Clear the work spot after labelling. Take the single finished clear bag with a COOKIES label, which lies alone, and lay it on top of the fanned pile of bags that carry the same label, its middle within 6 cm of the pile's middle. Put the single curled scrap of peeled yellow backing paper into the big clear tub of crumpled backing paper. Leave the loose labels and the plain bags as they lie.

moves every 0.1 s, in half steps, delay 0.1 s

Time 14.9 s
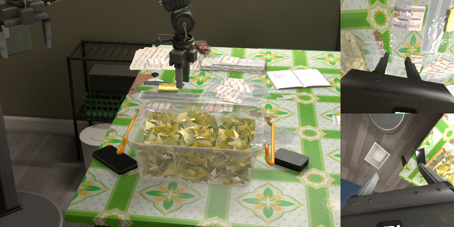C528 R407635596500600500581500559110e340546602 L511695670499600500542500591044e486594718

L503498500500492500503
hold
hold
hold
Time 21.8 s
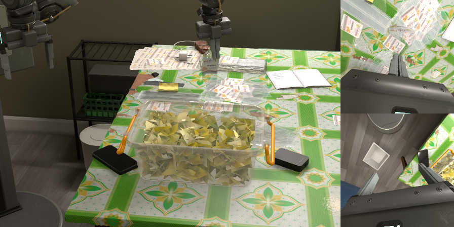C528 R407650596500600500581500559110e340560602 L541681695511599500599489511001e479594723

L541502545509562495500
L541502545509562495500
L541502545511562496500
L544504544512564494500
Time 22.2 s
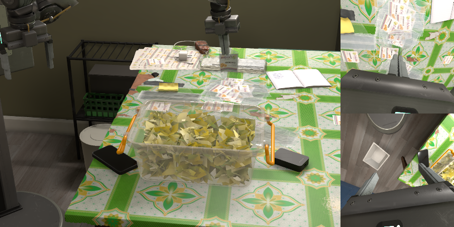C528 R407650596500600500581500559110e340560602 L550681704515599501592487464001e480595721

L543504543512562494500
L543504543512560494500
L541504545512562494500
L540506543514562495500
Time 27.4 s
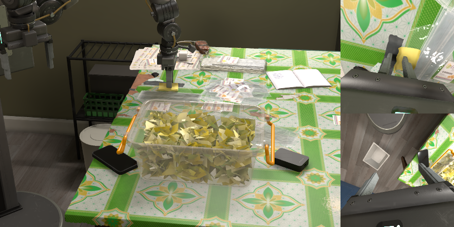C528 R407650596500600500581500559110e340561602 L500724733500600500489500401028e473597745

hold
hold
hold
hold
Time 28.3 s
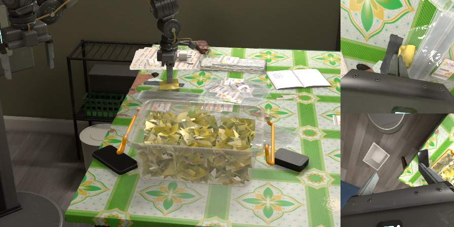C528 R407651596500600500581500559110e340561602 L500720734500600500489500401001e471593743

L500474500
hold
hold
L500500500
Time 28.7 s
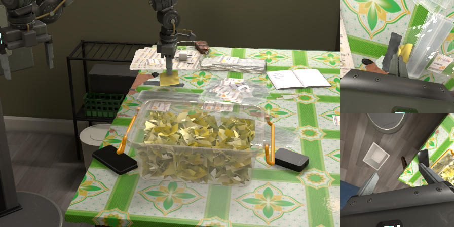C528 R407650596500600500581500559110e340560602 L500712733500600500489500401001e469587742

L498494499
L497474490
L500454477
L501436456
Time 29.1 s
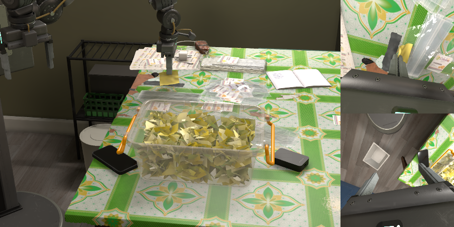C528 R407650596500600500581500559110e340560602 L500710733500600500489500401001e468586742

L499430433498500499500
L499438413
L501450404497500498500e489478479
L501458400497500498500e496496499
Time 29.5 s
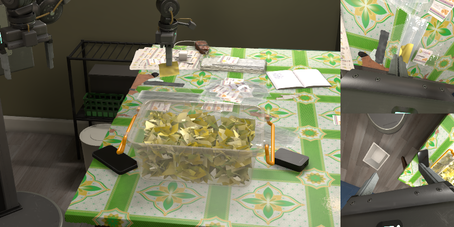C528 R407650596500600500581500559110e340560602 L500696719501600499489499401001e463576735

L501458400495500496500e502504501
L500458402e509504489
L500460399497500498500e514506478
L500466396495500496500e515504464
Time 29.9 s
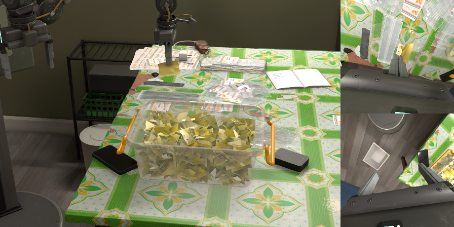C528 R407650596500600500581500559110e340561603 L500687698503600497489497401001e463575733

L501470394495500496500e519506459
L500476392495500496500e525514454
L499482390495500496500e524514446
L500488392494500495500e523514437
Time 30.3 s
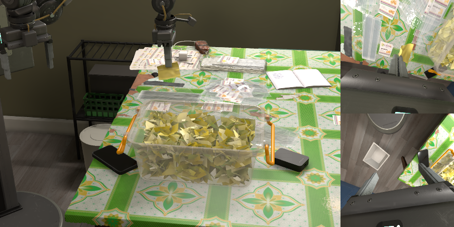C528 R407650596500600500581500559110e340560602 L500681675506600495489495401001e467577724

L499492390494500495500e525522438
L497496389494500495500e526528434
L499498390495500494500e524530430
L499498390495500494500e519532426
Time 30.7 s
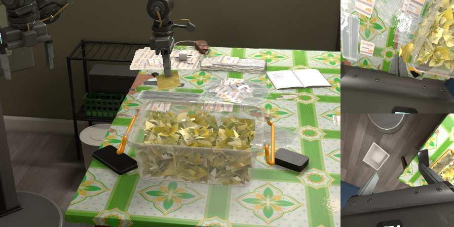C528 R407651596500600500581500559110e340561602 L500679654508599492489493401001e473581710

L499500390494500495500e514532423
L500506396494500495500e509530423
L499518403494500495500e501526420
L499542426e501530433
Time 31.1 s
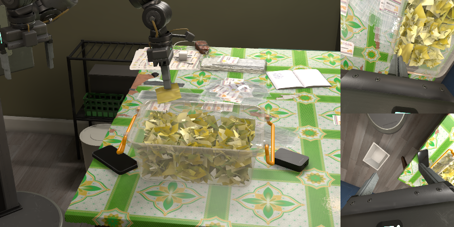C528 R407650596500600500581500559110e340560602 L500679628513598488489489401001e476588693

L499560449e506538446
L501560473498500499500
L500548487498502499534
L500526497
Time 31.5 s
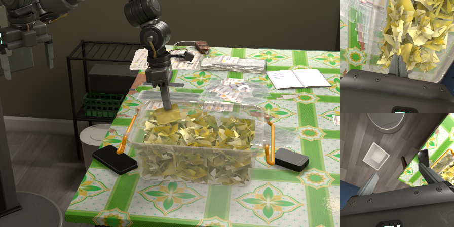C528 R407651596500600500581500559110e340561603 L499690615514598487489488401001e476595680

hold
L500500500
hold
hold
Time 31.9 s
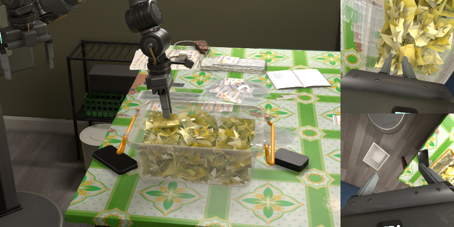C528 R407650596500600500581500559110e340561603 L499694615514598486488488402034e477597679

hold
hold
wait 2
L494476505500498500510
L486448512500498500526
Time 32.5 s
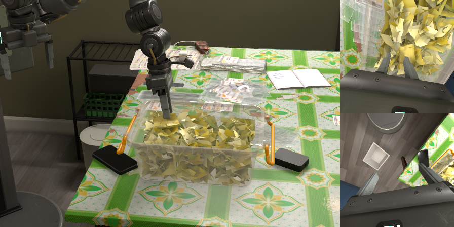C528 R407650596500600500581500559110e340561602 L499694615514598486488488402035e477597679

L476424522
L467410530502502501525e486452545
L459412537503502502500e488458549
L455420541505500504506e493472548
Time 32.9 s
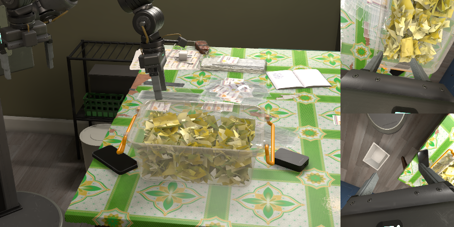C528 R407650596500600500581500559110e340561602 L494676620514598486488488401074e474588686

L462440536e495482539
L473460525503500502500
L486480512503500502500
L495494504
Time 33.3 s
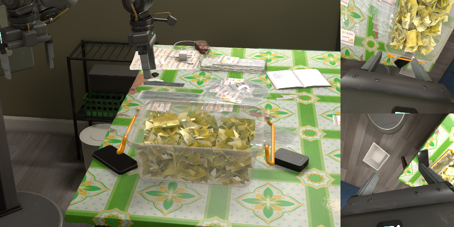C528 R407650596500600500581500559110e340561602 L487665627512598488488490401080e473583695

hold
hold
hold
hold
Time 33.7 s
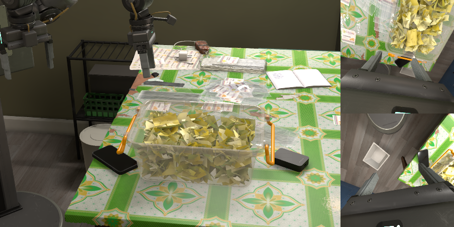C528 R407650596500600500581500559110e340561602 L486665627512599489488490401080e472582695

hold
L500500500
hold
hold
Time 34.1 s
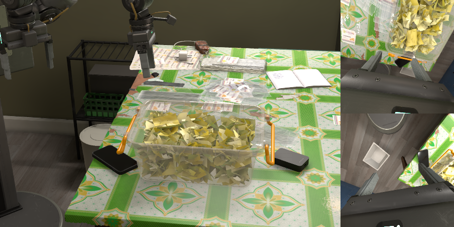C528 R407650596500600500581500559110e340561602 L486665627512599489488490401080e472582695

hold
hold
hold
hold
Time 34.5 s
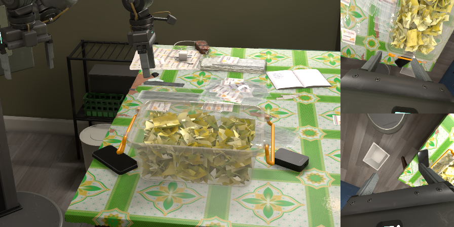C528 R407650596500600500581500559110e340561602 L486665627512599489488490401080e472582695

done
